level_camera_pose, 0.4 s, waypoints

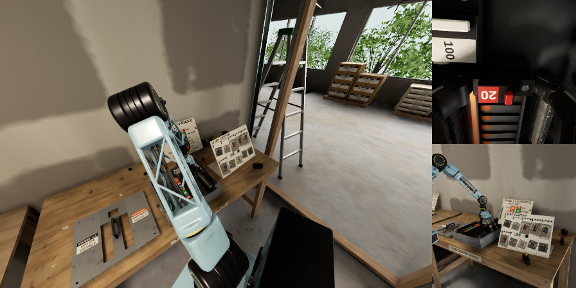R -197 753 718, 5 100 4, 79 -6 60, 69, tips 0 -48 175, 30 108 170, 0 44 177, -30 99 175. Base. Camera 836, 0 56 83, 100 0 0
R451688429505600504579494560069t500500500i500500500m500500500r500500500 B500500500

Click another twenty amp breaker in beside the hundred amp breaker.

R451687429506600504580493560049t500493500i500506496m500510500r500511493
